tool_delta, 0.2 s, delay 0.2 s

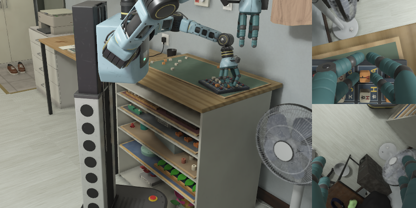R 291 239 1115, 0 100 0, 15 0 99, 112, tips 19 -66 131, 19 66 131, -19 66 131, -19 -66 131. L 381 585 1657, 14 94 -32, -92 0 -39, 2, tips 19 11 131, 19 -7 130, -19 -15 131, -19 17 131. Base. Camera 636, 0 39 92, 100 -1 0

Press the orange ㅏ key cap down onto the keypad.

R500500500 L503501492500499500527t500511501i500484501m500493500r500505500
